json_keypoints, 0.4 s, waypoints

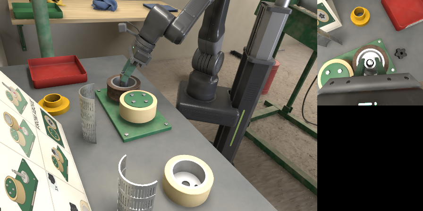R 378 333 107, 44 14 -89, 30 -95 0, 29. Camera 205 1061 494, 4 -83 -56, -99 -13 11
{"arm": {"points": [325.2, 316.9, 214.0, 370.1, 356.6, 107.2, 385.0, 310.1, 107.3]}}

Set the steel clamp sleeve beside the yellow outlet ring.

{"arm": {"points": [327.2, 318.2, 274.6, 376.5, 344.4, 167.9, 382.7, 324.9, 168.0]}}
